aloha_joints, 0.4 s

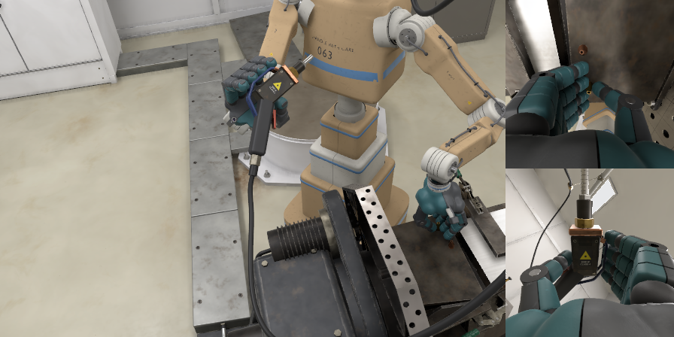R joints 75 -7 42 149 -43 -101, 728 194 1415, 26 63 73, -3 -75 66, 55, tips 0 -44 180, 43 37 183, 14 37 183, -14 37 183, -43 37 183. L joints 11 59 98 55 -110 145, 408 541 846, -10 10 -99, 71 -69 -14, 5, tips 0 18 181, 43 -12 184, 14 -12 184, -14 -12 184, -43 -12 184. Torso joints 489. Camera 1391 771 2017, -51 -51 -69, -62 78 -11
[0.190, 1.022, 1.711, 0.960, -1.913, 2.528, 0.03, 0.000, 0.018, 0.181, 0.043, -0.012, 0.184, 0.014, -0.012, 0.184, -0.014, -0.012, 0.184, -0.043, -0.012, 0.184, 1.310, -0.116, 0.729, 2.606, -0.759, -1.756, 0.35, 0.000, -0.044, 0.180, 0.043, 0.037, 0.183, 0.014, 0.037, 0.183, -0.014, 0.037, 0.183, -0.043, 0.037, 0.183, 0.489]

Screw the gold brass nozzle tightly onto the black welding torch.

[0.190, 1.019, 1.710, 0.956, -1.914, 2.527, 0.00, 0.000, 0.012, 0.179, 0.043, -0.010, 0.183, 0.014, -0.012, 0.183, -0.014, -0.011, 0.183, -0.043, -0.010, 0.183, 1.319, -0.118, 0.710, 2.635, -0.778, -1.793, 0.26, 0.000, -0.015, 0.174, 0.043, 0.027, 0.181, 0.014, 0.023, 0.178, -0.014, 0.024, 0.179, -0.043, 0.027, 0.181, 0.489]
